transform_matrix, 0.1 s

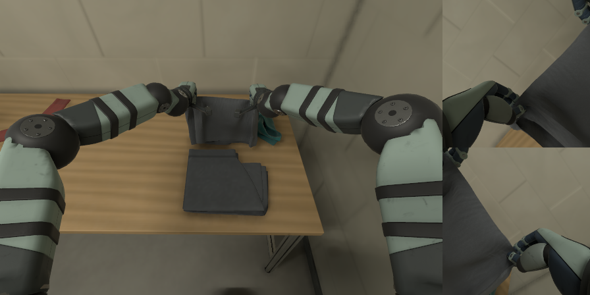R 743 -111 233, 43 2 -90, 90 5 43, 0, tips 16 39 102, 15 52 105, 4 49 105, -11 45 102. L 746 98 241, 45 -3 -89, -89 5 -45, 1, tips 16 -36 103, 18 -52 106, 3 -48 105, -11 -44 102. Base. Head 0 49. Camera 135 0 689, 66 0 -75, 0 -100 0
right matrix: -0.050 0.901 0.431 0.743 0.999 0.048 0.016 -0.111 -0.006 0.431 -0.902 0.233; gripper: 0.000; thumb: 0.016 0.039 0.102; index: 0.015 0.052 0.105; middle: 0.004 0.049 0.105; ring: -0.011 0.045 0.102
left matrix: -0.053 -0.892 0.449 0.746 -0.999 0.045 -0.028 0.098 0.005 -0.450 -0.893 0.241; gripper: 0.001; thumb: 0.016 -0.036 0.103; index: 0.018 -0.052 0.106; middle: 0.003 -0.048 0.105; ring: -0.011 -0.044 0.102
base: 0.000 0.000 0.000
head: -0.001 0.850

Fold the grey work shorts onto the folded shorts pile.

right matrix: -0.049 0.894 0.446 0.727 0.999 0.048 0.015 -0.111 -0.008 0.446 -0.895 0.218; thumb: 0.017 0.065 0.085; index: 0.017 0.030 0.095; middle: 0.004 0.040 0.100; ring: -0.011 0.046 0.102
left matrix: -0.053 -0.889 0.456 0.731 -0.999 0.046 -0.027 0.098 0.003 -0.457 -0.890 0.226; gripper: 0.000; thumb: 0.019 -0.067 0.083; index: 0.017 -0.027 0.095; middle: 0.004 -0.037 0.099; ring: -0.011 -0.043 0.102
